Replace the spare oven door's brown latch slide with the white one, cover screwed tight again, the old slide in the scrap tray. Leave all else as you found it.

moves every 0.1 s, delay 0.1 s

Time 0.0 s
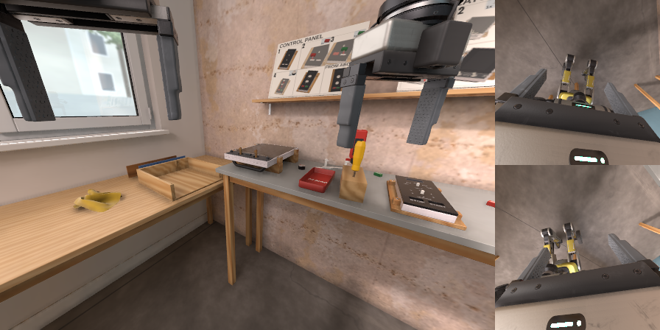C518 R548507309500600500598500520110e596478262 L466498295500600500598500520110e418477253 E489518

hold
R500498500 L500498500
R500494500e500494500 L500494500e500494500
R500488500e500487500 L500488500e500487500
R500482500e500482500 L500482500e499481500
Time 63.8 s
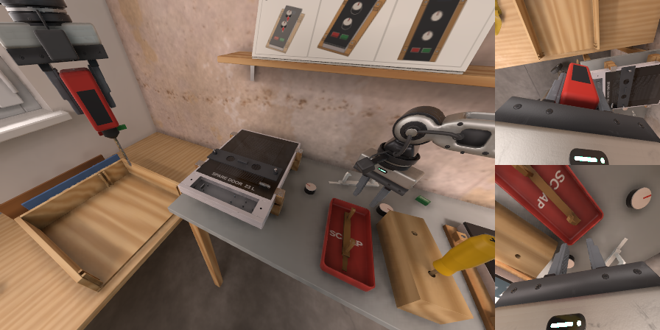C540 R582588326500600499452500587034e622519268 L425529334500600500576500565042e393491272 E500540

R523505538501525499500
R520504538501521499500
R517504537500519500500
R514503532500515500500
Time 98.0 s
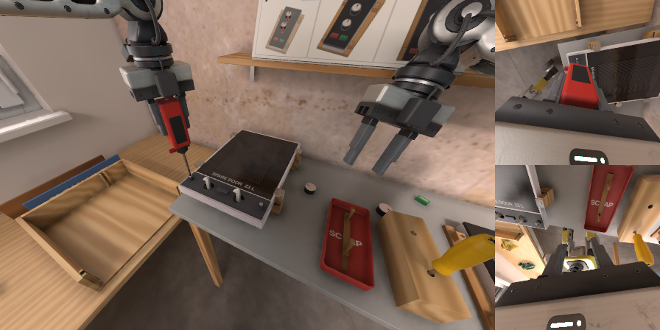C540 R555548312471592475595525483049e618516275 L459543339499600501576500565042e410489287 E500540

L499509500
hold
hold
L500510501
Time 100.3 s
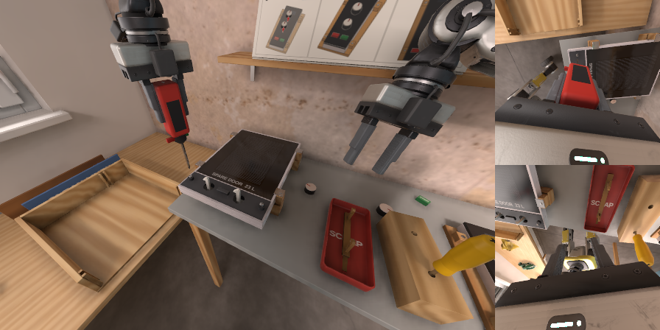C540 R555548312471592474595525483049e618516275 L462533338500600501572500569042e412486285 E500540

L548494476500502500500e524487501
Re500497499 L554499473e528488503
L554499473499502500500e531489504
L553499473e533490503
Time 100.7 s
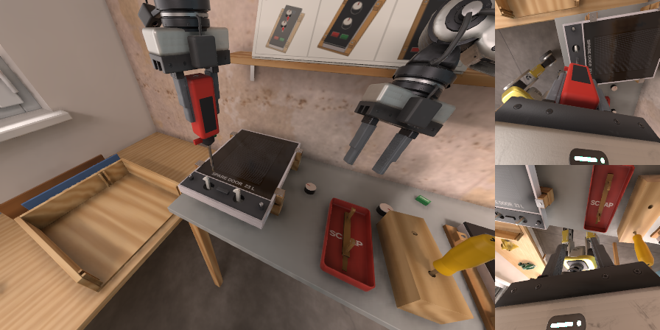C540 R555548312471592474595525483049e618516275 L482530327499600501574500567042e421481286 E500540

L553500474500502499500e535492502
L549506475500502499500e533495502
L542512479e530498503
L526518487500501500500e519502505
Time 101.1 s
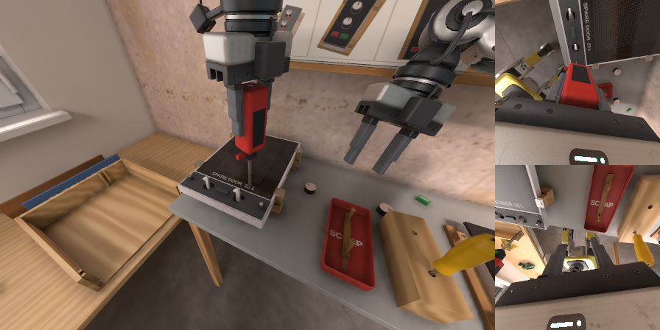C540 R555547312471592474595525483049e618515275 L504532317500600501576500565042e436477287 E500540

L512520494e507504505
L502513499e501503503
L500504500e499501501
Le499500500
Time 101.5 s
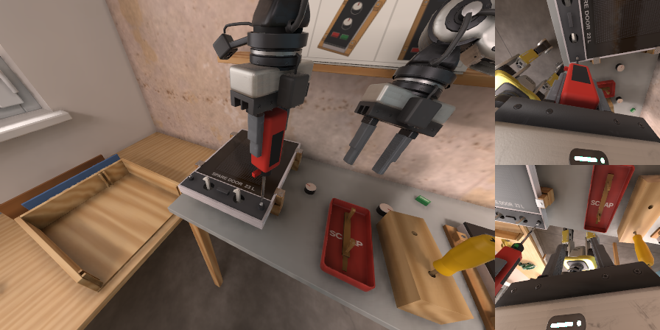C540 R555548312471592474595525483049e618515274 L509539314500600501576500565042e442478289 E500540

L500499500
hold
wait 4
L500501500
L500503500
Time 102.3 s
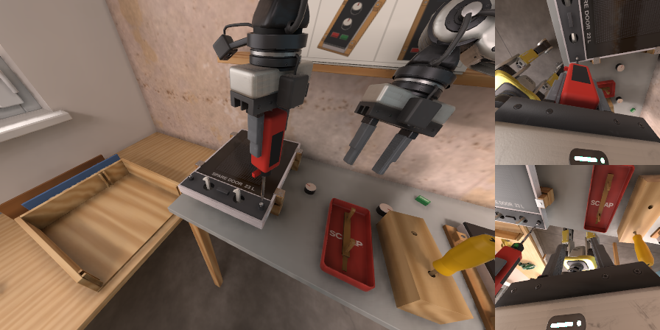C540 R555548312471592474595525483049e618516274 L509539314500600501576500565042e442478289 E500540

L499506500
L500506500
L500506500
L500506500
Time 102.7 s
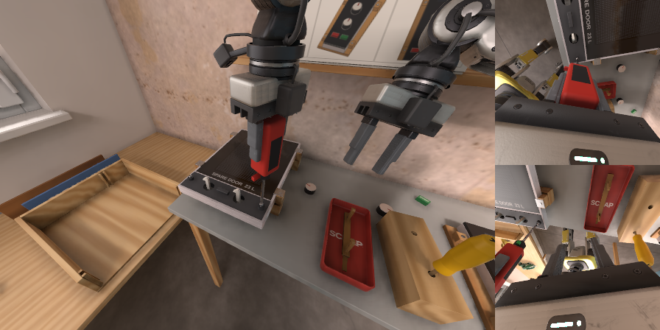C540 R555548312471592474595525483049e618516274 L509541314500600500576500565042e441479290 E500540

L500504500
hold
hold
L500505500
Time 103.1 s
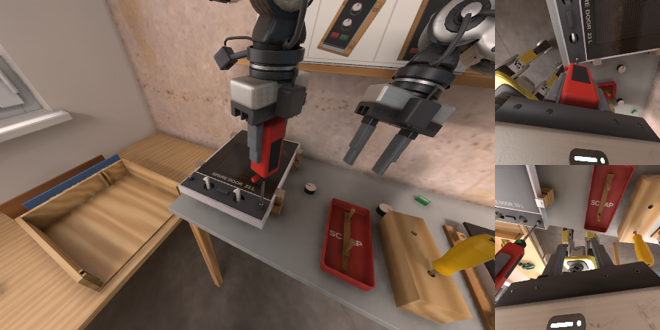C540 R555548312471592475595525483049e618516275 L509542314499600501576500565042e441479290 E500540

L500507500
L500508500
hold
hold
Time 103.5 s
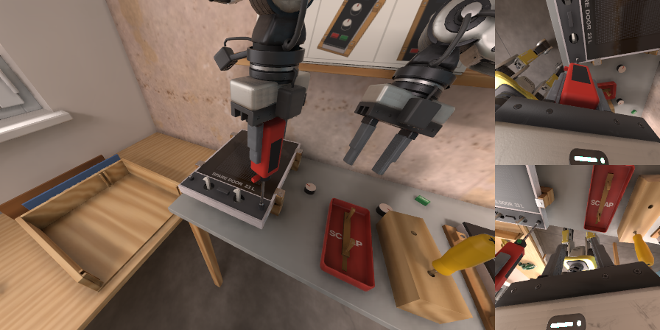C540 R555548312471592475595525483049e618516275 L509542314499600501576500565042e441479290 E500540

L500509501
hold
hold
hold
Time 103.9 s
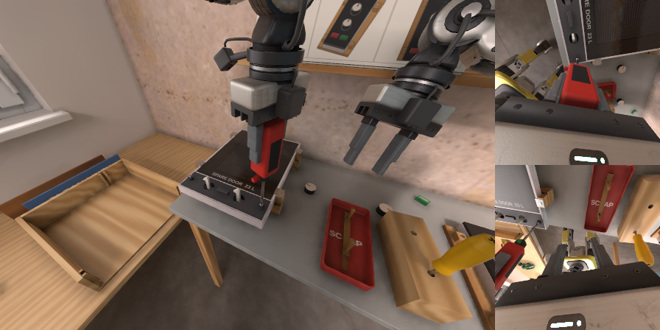C540 R555548312471592475595525483049e618516275 L509542314500600501576500565042e441480290 E500540

hold
hold
L500509500
hold
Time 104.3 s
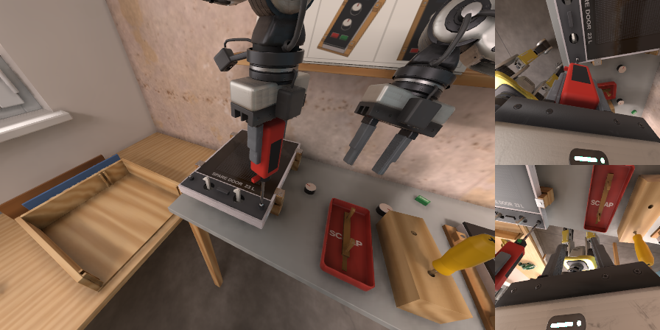C540 R555548312471592475595525483049e618516275 L509542314500600501576500565042e441480290 E500540

hold
hold
hold
hold
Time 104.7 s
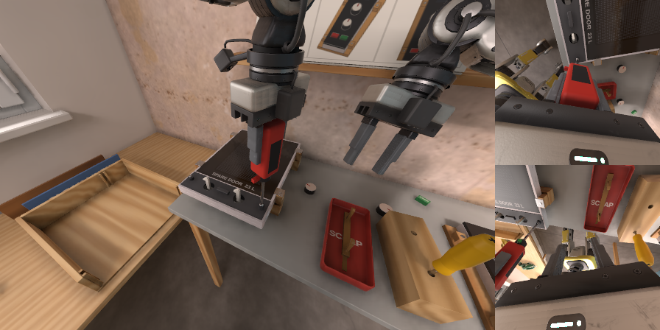C540 R555548312471592475595525483049e618516275 L509543314499600501576500565042e441480290 E500540

hold
L500509500
hold
hold
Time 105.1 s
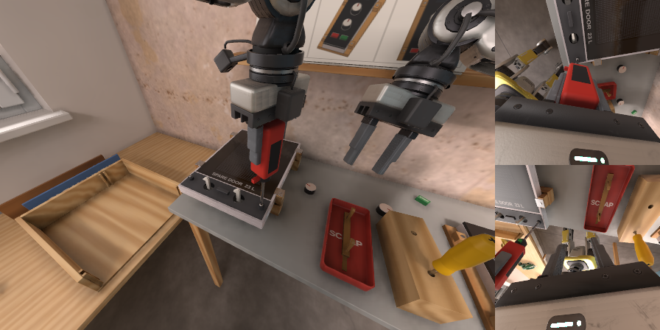C540 R555548312471592475595525483049e618516275 L509543314500600501576500565042e441480290 E500540

hold
L500509501
hold
hold
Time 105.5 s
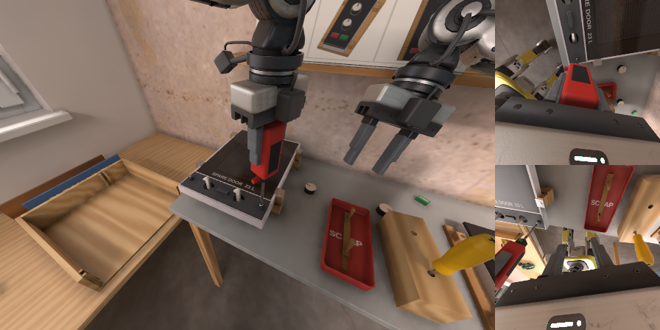C540 R555548312471592475595525483049e618516275 L509543314500600501576500565042e441480290 E500540

L500509500
hold
hold
hold
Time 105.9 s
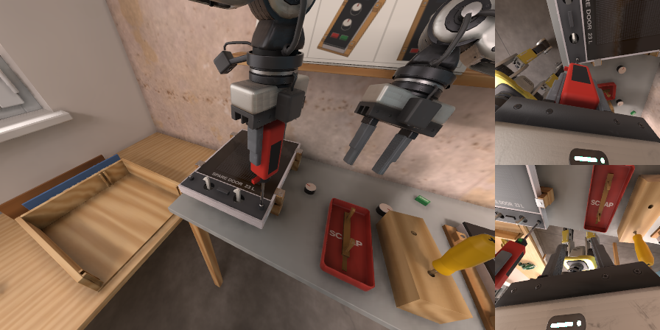C540 R555548312471592475595525483049e618516275 L509543314500600501575500566042e441480290 E500540

hold
hold
hold
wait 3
R502501489 L500505500
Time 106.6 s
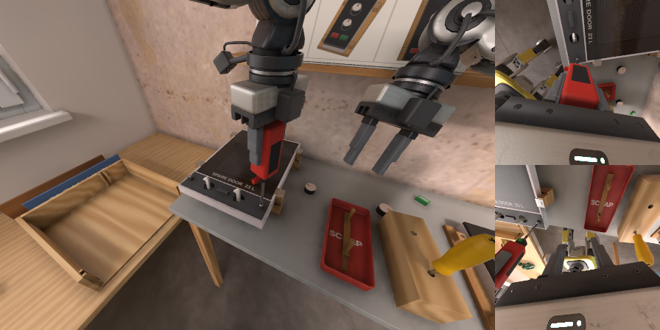C540 R555548312471592475595525483049e618516275 L509543314500600501575500566042e441480290 E500540

R503500476 L500501500
R503499471 L500499500500500500500
R502499474 L499498500500498500500
R502500484 L499496500500497499500
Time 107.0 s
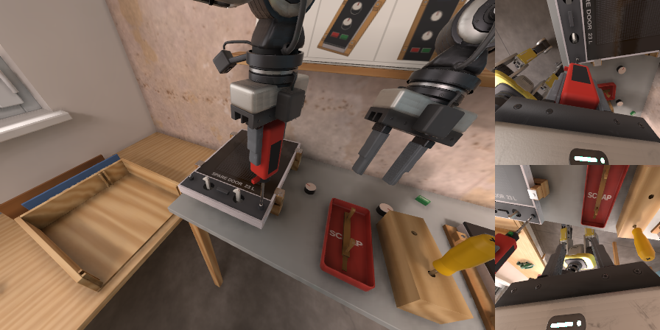C540 R556547304471592475595525483049e621517269 L509543314500600501575500567042e441480290 E500540

L500492500500497500500
L500483500
L500477501500500500500
L501473507500506499500
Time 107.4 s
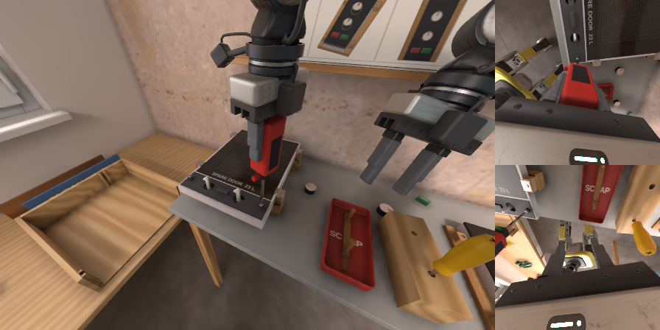C540 R556547300471592475595525483049e623517266 L509540314499600501572500569042e441479289 E500540

L501475515500514500500
L502489525500524500500
L502506530500529500500e510517514
L501518523500520500500e506515512
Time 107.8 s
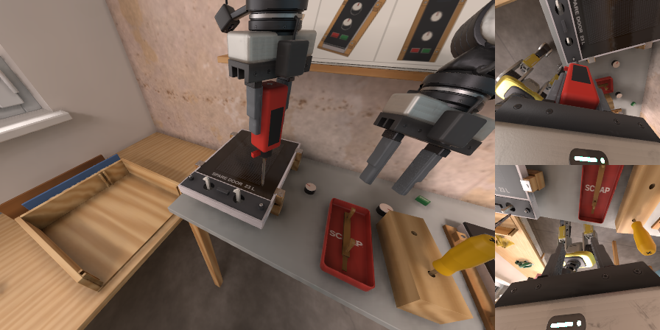C540 R556547300471592475595525483049e623517267 L509531320500600500585499553042e443480291 E500540

L500521511e501510508
L500513502e499505504
L500504500e500501501
Le501499500
